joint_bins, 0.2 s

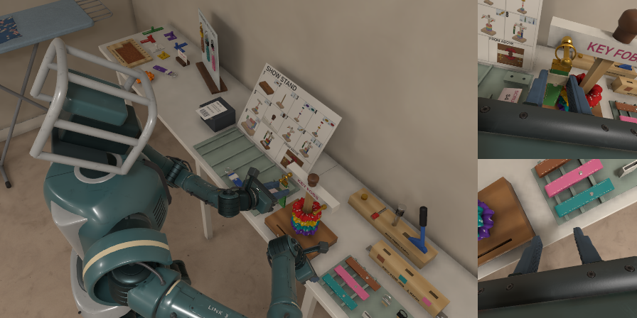R joints 79 47 -106 110 -136 60 78, 505 -186 873, 50 3 -87, 3 -100 -2, 50. L joints 28 8 -59 108 -39 -93 -114, 507 53 969, 90 27 -34, 29 -96 0, 31. Torso joints 429. Base. Camera 134 -652 1932, 22 65 -72, 95 -32 -1

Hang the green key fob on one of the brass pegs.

128 128 128 128 128 128 128 116 128 128 128 127 128 129 129 0 128 128 128 128
